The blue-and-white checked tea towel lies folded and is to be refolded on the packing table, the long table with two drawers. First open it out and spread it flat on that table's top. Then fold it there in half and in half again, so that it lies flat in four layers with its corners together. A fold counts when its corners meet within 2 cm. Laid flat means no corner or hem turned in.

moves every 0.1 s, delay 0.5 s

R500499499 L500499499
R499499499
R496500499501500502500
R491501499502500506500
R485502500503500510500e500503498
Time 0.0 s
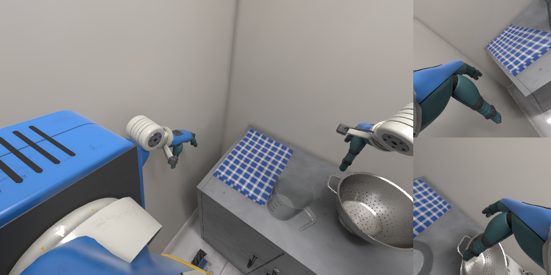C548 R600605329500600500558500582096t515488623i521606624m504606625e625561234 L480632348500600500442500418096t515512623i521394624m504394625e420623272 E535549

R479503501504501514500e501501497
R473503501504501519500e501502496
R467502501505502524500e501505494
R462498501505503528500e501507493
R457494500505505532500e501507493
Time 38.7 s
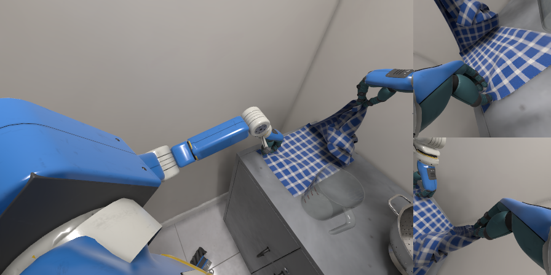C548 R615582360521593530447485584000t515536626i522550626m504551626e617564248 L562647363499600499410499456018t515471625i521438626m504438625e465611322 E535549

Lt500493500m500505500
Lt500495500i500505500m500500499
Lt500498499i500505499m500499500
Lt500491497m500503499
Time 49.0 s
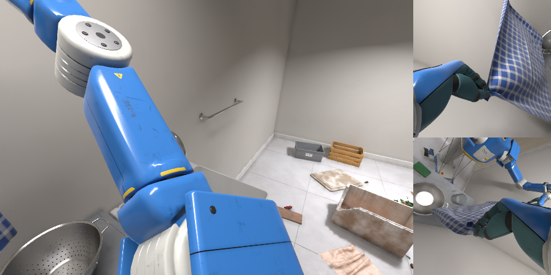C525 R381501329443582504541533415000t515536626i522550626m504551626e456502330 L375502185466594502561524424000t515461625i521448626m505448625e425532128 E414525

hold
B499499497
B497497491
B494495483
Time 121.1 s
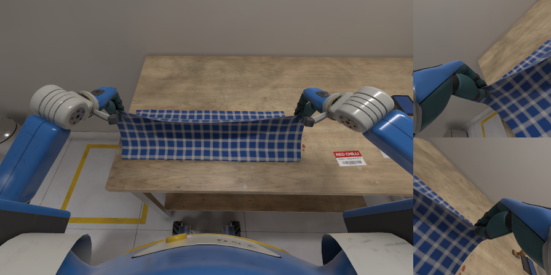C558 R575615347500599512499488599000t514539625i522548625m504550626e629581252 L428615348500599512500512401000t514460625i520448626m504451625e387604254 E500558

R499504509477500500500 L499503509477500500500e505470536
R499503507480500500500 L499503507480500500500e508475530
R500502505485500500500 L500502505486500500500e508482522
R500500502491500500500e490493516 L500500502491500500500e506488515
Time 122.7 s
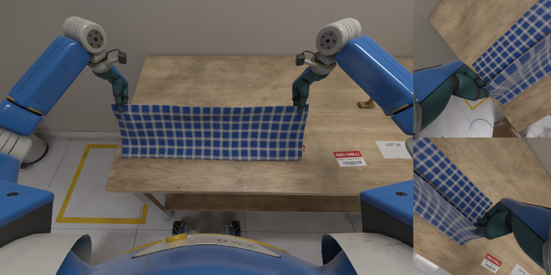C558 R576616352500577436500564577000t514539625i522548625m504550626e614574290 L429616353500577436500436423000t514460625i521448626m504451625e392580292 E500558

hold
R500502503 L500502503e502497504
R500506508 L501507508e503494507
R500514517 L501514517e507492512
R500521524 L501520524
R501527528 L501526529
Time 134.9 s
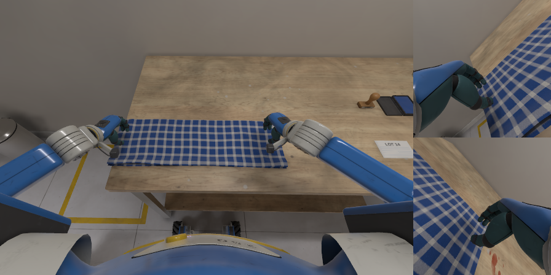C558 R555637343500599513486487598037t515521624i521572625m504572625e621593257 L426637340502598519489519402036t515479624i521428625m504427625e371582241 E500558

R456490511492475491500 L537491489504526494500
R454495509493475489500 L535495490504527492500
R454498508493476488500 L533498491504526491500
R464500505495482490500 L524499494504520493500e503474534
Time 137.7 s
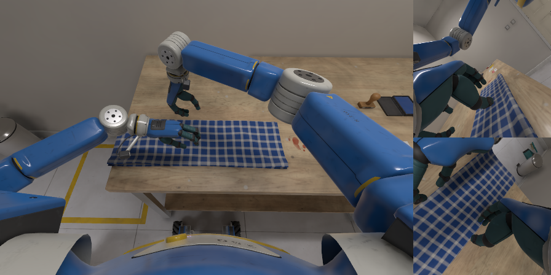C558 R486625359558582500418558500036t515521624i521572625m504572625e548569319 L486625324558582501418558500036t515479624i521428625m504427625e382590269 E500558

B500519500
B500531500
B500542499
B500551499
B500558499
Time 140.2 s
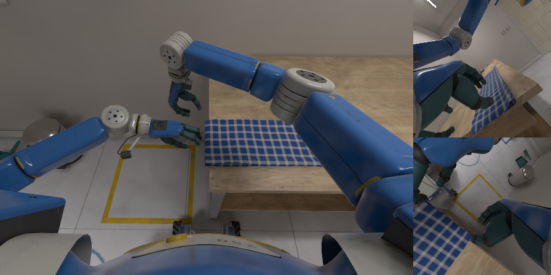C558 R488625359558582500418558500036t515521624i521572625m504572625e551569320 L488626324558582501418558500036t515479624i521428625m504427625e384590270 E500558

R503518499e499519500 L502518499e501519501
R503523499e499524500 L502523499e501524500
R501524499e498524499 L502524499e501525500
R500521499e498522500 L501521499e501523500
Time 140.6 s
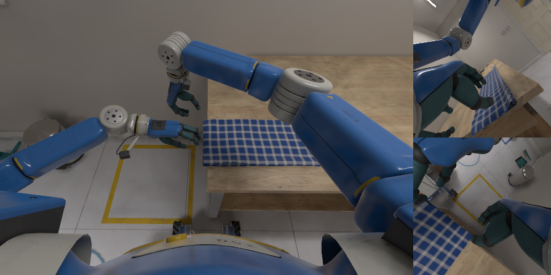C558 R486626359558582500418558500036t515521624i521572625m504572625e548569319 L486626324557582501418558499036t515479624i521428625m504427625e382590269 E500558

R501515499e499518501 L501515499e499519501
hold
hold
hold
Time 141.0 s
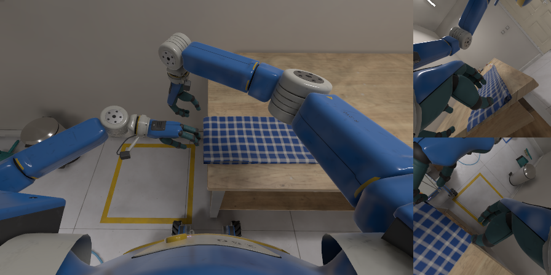C558 R486626359558582500418558500036t515521624i521572625m504572625e548570319 L486626324557582501418557499036t515479624i521428625m504427625e383590269 E500558

R501499498
hold
hold
R501502500500500497500 L501502500500500497500
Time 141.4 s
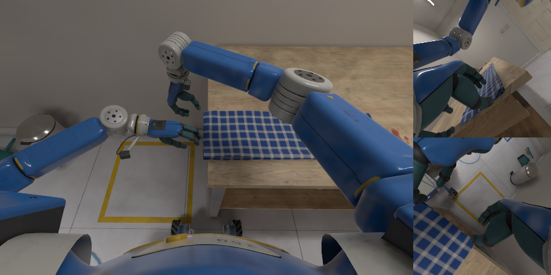C558 R486625359558582500418558500036t515521624i521572625m504572625e548569320 L486625324558582501418558499036t515479624i521428625m504427625e382590269 E500558

R502506501500500492500 L501507502500500492500
R501513502500500486500 L502514505500500486500
R501519504500500481500 L502519508500500481500
R503525504500500478500 L504524509500500478500
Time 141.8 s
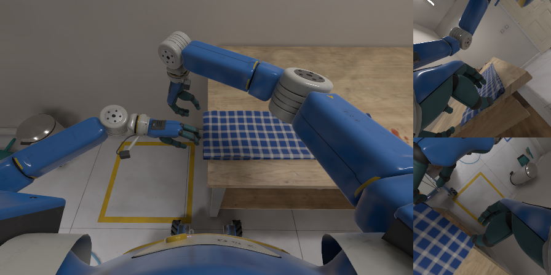C558 R486625359558582500418558500036t515521624i521572625m504572625e548569320 L486625324558582501418558499036t515479624i521428625m504427625e382590269 E500558

R506528503501500479500 L507528507500500479500
R511524501501500484500 L511525503500500484500
R516517499501500490500 L516519500500500490500e526517503
R520510499501500495500e500505500 L519511499500500495500
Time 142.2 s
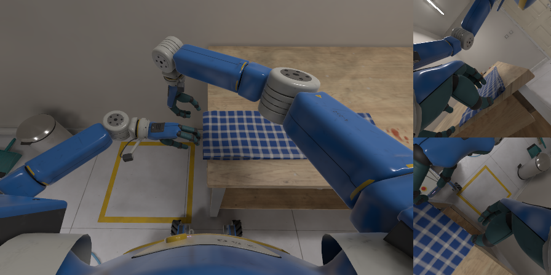C558 R487629360568573500427568499036t515521624i521572625m504572625e541568319 L487629326568573500427568500036t515479624i521428625m504427625e386597266 E500558

R521504499e522501511 L521504499
R521500500e527498514 L521500499
R519500498500500500500e524498512 L519500499
R513502498 L513502499
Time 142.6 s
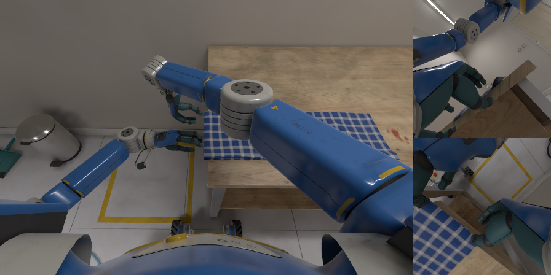C558 R491639361585553499447585500036t515521624i521572625m504572625e520569311 L491639328585552500448585499036t515479624i521428625m504427625e402612262 E500558

R506504498 L506505499
R500505498 L499505499
R497503498 L495503499
R496501498 L494501499
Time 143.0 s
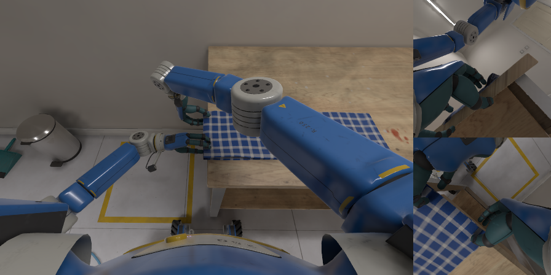C558 R498642362587550500450587500036t515521624i521572625m504572625e525570313 L498641328587550500450587499036t515479624i521428625m504427625e407615263 E500558

R497500499t501503500 L494501499i500502500m500502500
R498499499t501504499 L496500500i500503500m500503500
R499499499t501505499 L498500500
Rt501506499 Li500504499m500504499
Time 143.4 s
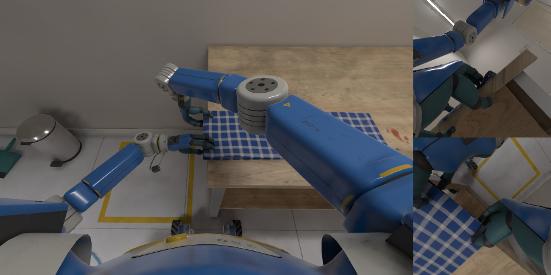C558 R500643362587550500450587500038t515519625i521572625m504572625e528570315 L500643328587550500450587500038t515479624i521426626m504426625e409616264 E500558

Rt501506500 Li500504499m500504499
Rt501507500 Li499505499m500505499
hold
R501499499t500502499i500495500m500495500 Lt500496500i500506500
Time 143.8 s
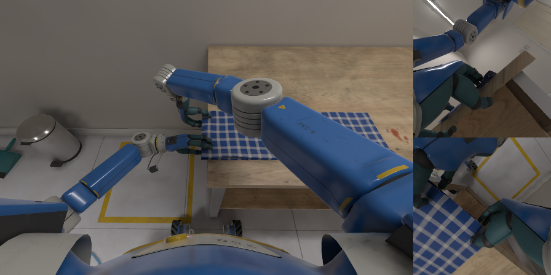C558 R498644362587550500450587500039t515518625i521572625m504572625e526571314 L498643329587550500450587500038t515479624i521425626m504425626e408616264 E500558

R501498499t500501499 L500499500m500501499
R502496499i500495500 L500497500t500496500i501500500
R502494499i500495500m500495500 L501496500t500496500i500500499
R502494499i500495500m500495500 L501495499
R502494499i500495500 L502494499t500497500
R502494498i500495500m500495500 L502494499t500497500i500499500
R502493498i500495500m500495500 L502494499t500497500
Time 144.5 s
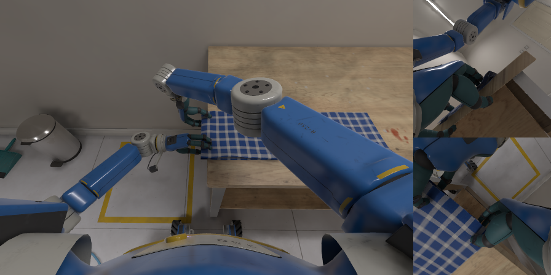C558 R498643362587550500450587500035t515519624i521569625m504569625e526570314 L498643329587550500450587500034t515476624i521427626m504427626e408616264 E500558

R502494499i500495500m500495500 L502494499t499497500
R502494499i500495500m500495500 L501494499t499497500
R502494498i500494500m500495500 L501495499t500497500
R502494498i500494500m500495500 L502495499t500497500
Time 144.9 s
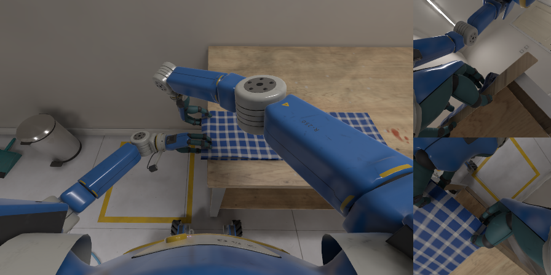C558 R499642361587550500450587500028t515520624i521563625m504564625e528570314 L498642328587550500450587499030t516472624i521428625m504427625e408615264 E500558

R503495498i500494499m500494499 L502495499t500499499i500502500m500501500
Ri500494499m500493499 L502496499t500499500i500501500
Rt500504500i500497499m500497498 Lt500498500i500504500m500504500
R504498499t500509499i499495498m500495497 Lt500499501
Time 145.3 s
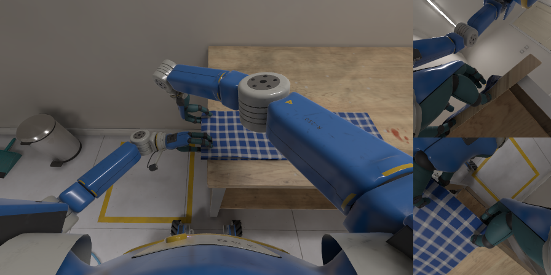C558 R499640361587550500450587500023t515520624i521557626m504558625e529569315 L499640328587550500450587500027t515469624i521427625m504427625e407615264 E500558

Rt500509499 Lt500498500i500504500m500504500
Rt500507499m500497499 Lt500497500i500504500m500504500
Ri500495499 Lt500496500i500504500m500504500
Rt500502500m500497500 Li500504500m500504500
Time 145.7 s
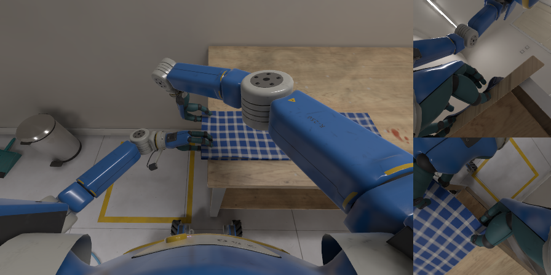C558 R499638361586550500450586500019t515520624i521551626m504556627e531568316 L499638328587550500450587499024t515467624i521428625m504428625e407615263 E500558

Rt500502500i500495498 Lt500502500i500504500m500504500
Rt500503500i499495498m500496500 Li500504501m500504501
Rt500504500m500495499 Li500504500m500504500
Ri500498499 Li500505500m500505500
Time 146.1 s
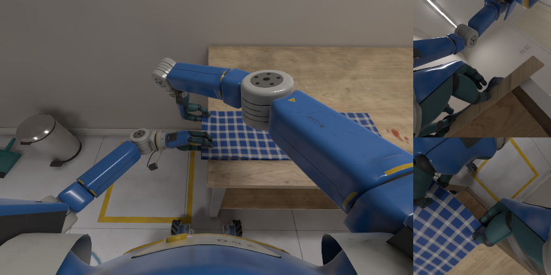C558 R499638361586550500450586500007t515529623i521550625m504553624e531568316 L499638328587550500450587500017t515465624i521432625m504433625e407615264 E500558

L504498499i500506500m500505500
Rt501505499m501495499 Li500505500m500505500
L504498499i500506500m500505500
Li500506500m500505500
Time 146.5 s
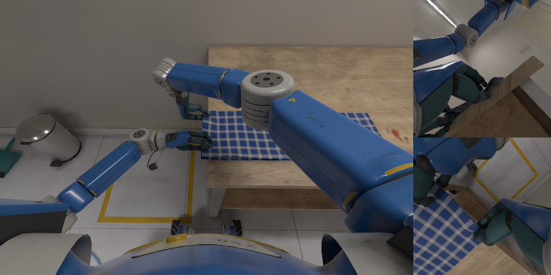C558 R499638361587550500450587500003t515530623i521544624m504552625e531568316 L499638328587550500450587500012t515465624i521437625m504437625e408615264 E500558

Rt501506499m500495498 L503499499i500506500m500505500
Li500507499m500505500
Rm500495498 Li500506498m500506500
Lt500494499m500502499
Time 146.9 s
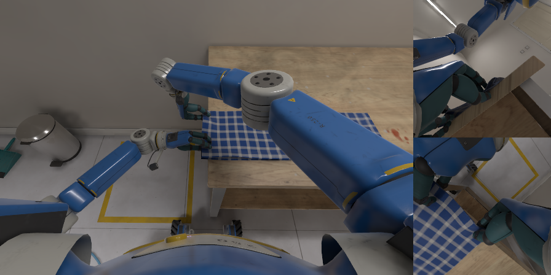C558 R499638361586550500450586500003t515530624i521544623m504551626e531568316 L500638328587550500450587499008t515466625i521443626m504443625e408615264 E500558

Lt501488497i499507497m501503497
Lt501482495i498510496m501505497
Lt501482495
hold
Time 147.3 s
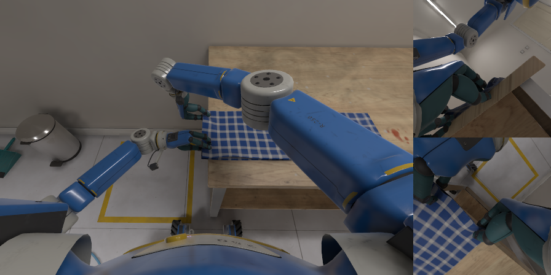C558 R499638361586550500450586500002t515530624i521544623m504550626e531568316 L500638329587550500450587500004t515467625i522448626m504448626e408615264 E500558

hold
hold
R506498500 L502500499
R505496500 L501499499
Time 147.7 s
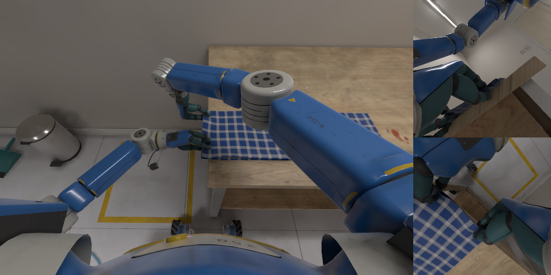C558 R499638361586550500450586500002t515530624i521544623m504550626e531568316 L500638329587550500450587500001t515467625i521451625m504450625e408615264 E500558

R504495500m500494498 L501499499
R503495499 L501499499
Rt501507499i499498499 L501499499
R500498499t501508498i499497499m500498499
Rt501509498i499496498 Lt501489497i500507498m500503499
Rt501510497 Lt501491498i500506498
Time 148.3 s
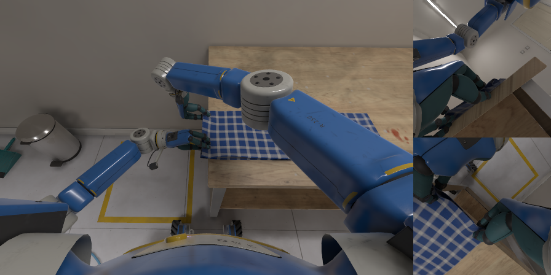C558 R499638361587550500450587500002t515530624i521544623m504550626e531568316 L500637329587550500450587500000t515466625i520451625m504450626e408615264 E500558

Rt501511497i499494497m501498499
Rt501511497i499492497
Rt501511497m500497499 Lt501490497
hold
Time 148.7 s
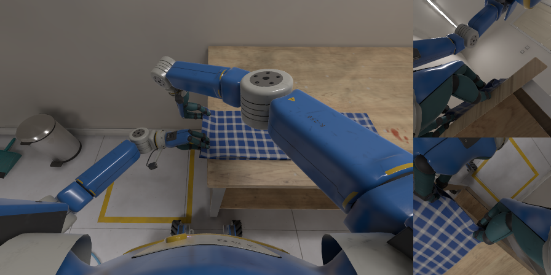C558 R498637361587550500450587500000t515531624i521545624m504545624e530567316 L499637329587550500450587499000t515466625i520451625m504451625e407615264 E500558

Rt501512497
R502498498
R503498498
Lt501489497i499508497m500504498
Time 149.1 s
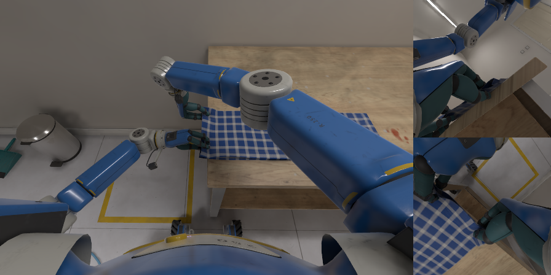C558 R498637361587550500450587500000t515532624i521546624m505545624e529567316 L499637329587550500450587500000t515465625i521451625m504450626e407615264 E500558

hold
Lt501487496i499509497
Lt501488496
R501497499500500501500 L501497499500500501500t501487496
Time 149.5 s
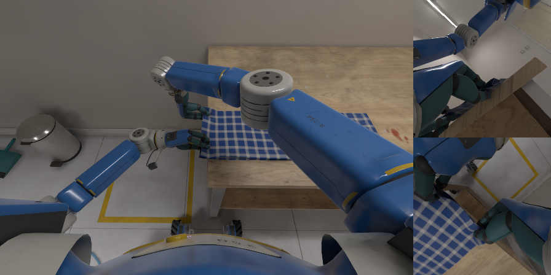C558 R498637361587550500450587500000t515533624i521546624m504544624e530567316 L499637329587550500450587500000t515465625i521451625m504450626e407615264 E500558

R501492499500500503500 L501493499500500503500t501486496i499510496m501505498
R502485499500500507500 L502485499500500507500t501489497i499508497m501504498e485488507
R504477499500500511500 L503477499500500511500t501488496i499509496e478480512
R505470500500500514500 L503470499501500514500t501487496i499510496m500504498e473472518
R505465499500500518500 L504465499501500517500t501486496i499511496
R506464499500500520500e547487507 L504464498500500520500t501485495m500505497
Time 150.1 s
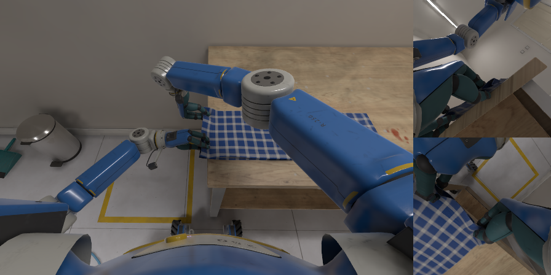C558 R498637361587550500450587500000t515533624i521546624m504544624e531567316 L499637329586550500450586500000t515465625i521451625m504450626e406615264 E500558

R506465499500500521500e545489504 L505464499500500521500i498511495
R507467499500500522500 L506467499500500522500
R507470499499500522500 L507470499499500522500
R508471499499500522500 L507471498499500522500i499511496
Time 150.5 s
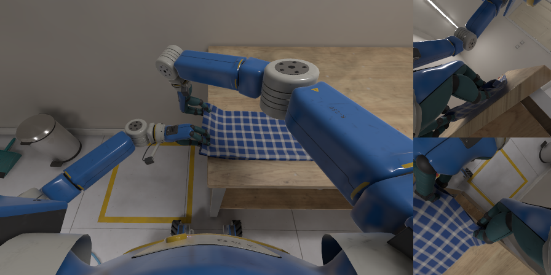C558 R499630361579562500438579500000t515533624i521546624m504544624e543563320 L500630329579562500438579500000t515464625i521450625m504451626e398608268 E500558

R507472499500500523500 L507471498500500522500
R507473499500501522500 L506473499500500521500
R507476499500501519500 L506475499499500519500
R505481499500500514500 L505480499499500515500
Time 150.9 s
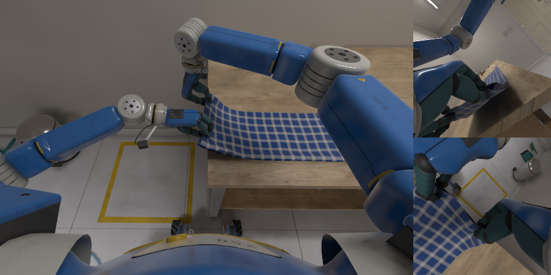C558 R500616361558582501418558500000t515533624i521546624m504544624e562559322 L500617329558582501418558500000t514464625i521451625m504452625e388586283 E500558

R503487499500500510500 L503486499500500511500
R501492499499500506500 L501492499500499506500
hold
R500498499500500501500 L499498498500500501500
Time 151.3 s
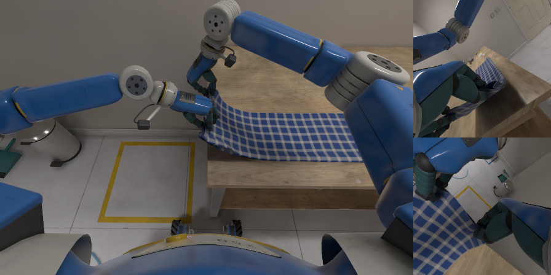C558 R501606361530595500405530500000t515533624i521546624m504544624e577561319 L501606329530595501405530500000t514464625i522451625m504452625e389563298 E500558

R500499499
R500499499 L500498499
L501498499
hold
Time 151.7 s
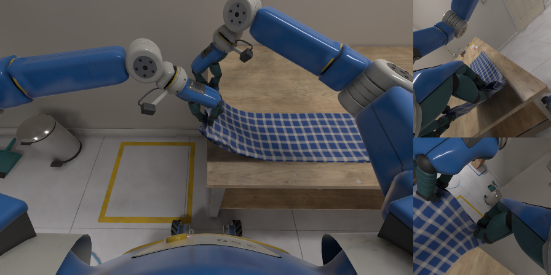C558 R501601361515599500401515500000t515533624i521546624m504544624e583563316 L502601329514599500401514500000t514464625i522451625m504452625e393554304 E500558

R499499499 L500499498
L499499498
hold
R500499499
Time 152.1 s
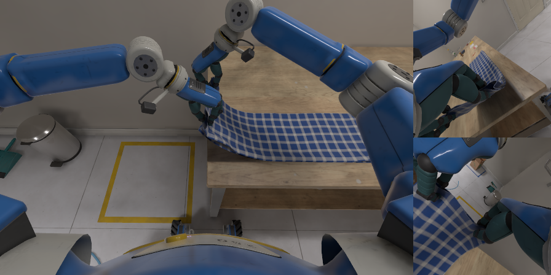C558 R502601361514599500401514500000t515533624i521546624m504544624e584563316 L502601329513599500401513500000t514464625i522451625m504452625e394554304 E500558

hold
hold
B500499500
B500495500
B500488500
